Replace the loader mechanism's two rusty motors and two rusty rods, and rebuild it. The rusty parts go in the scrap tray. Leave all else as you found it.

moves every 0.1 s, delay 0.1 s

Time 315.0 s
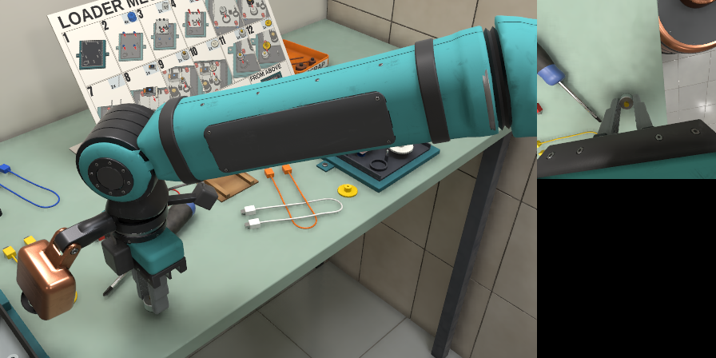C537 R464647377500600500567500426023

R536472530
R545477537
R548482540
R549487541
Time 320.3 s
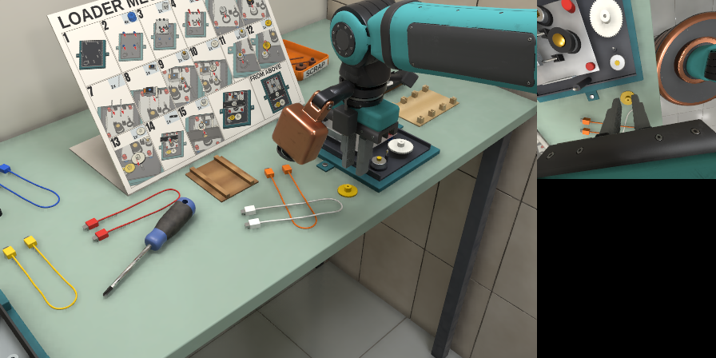C537 R535643440501600500567500426019

R499506498
hold
hold
hold
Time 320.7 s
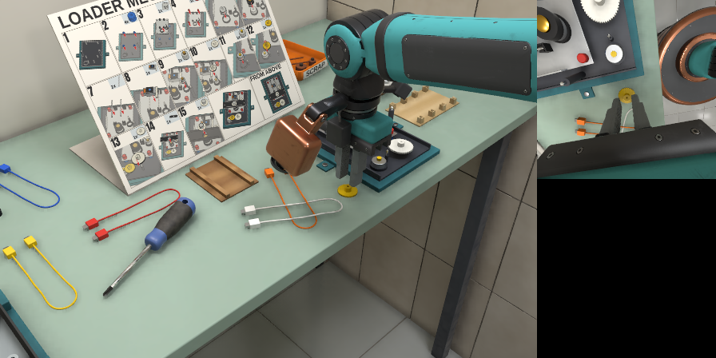C537 R533646438500600500567500426019

R501505499
R501510499
R500512499
R500510499
R500506498
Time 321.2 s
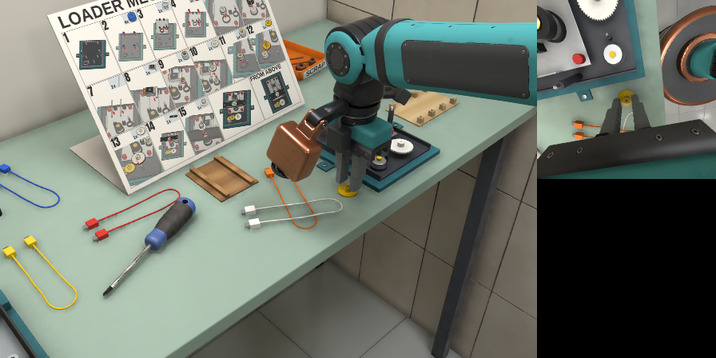C537 R533649438500600500567500426019

R500503499
hold
hold
R501499499500501500481
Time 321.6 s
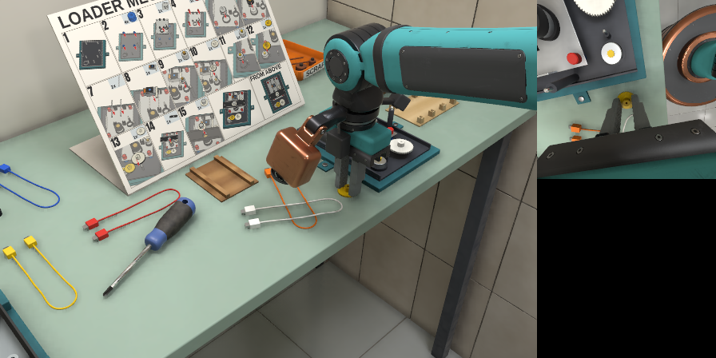C537 R533651438500600500567500426019

hold
hold
hold
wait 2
R500494499
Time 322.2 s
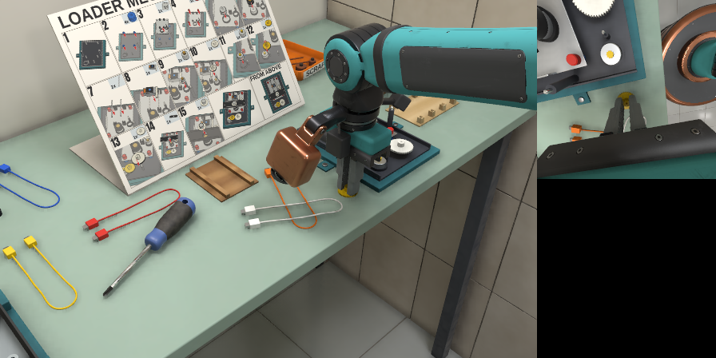C537 R534651438500600500567500425011

R500489499
R502480501
R506473504
R516469513
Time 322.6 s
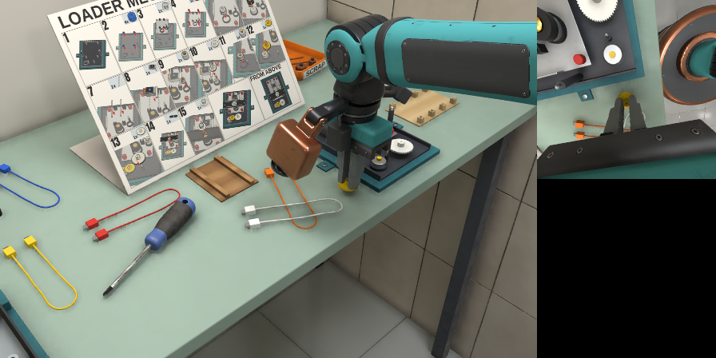C537 R534646439500600500567500425011

R526470522
R535479530
R538488532
R534499528
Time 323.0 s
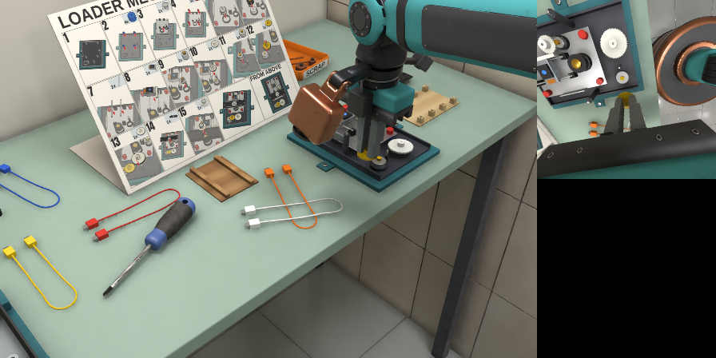C537 R545637449499600500567500426011

R526506521
R515509511
R507508504
hold
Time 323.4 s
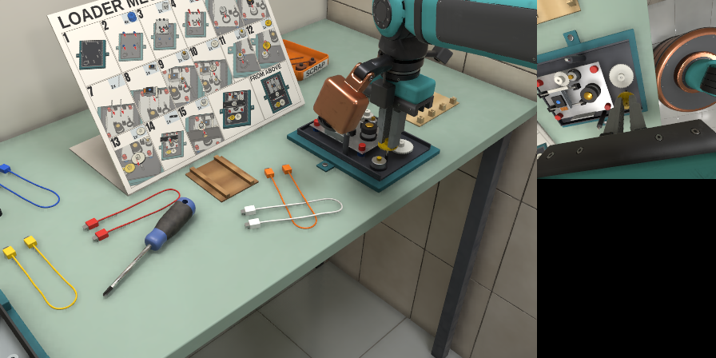C537 R551639454500600500567500425011

R500501499
hold
hold
R500500499500499500500
R500502499
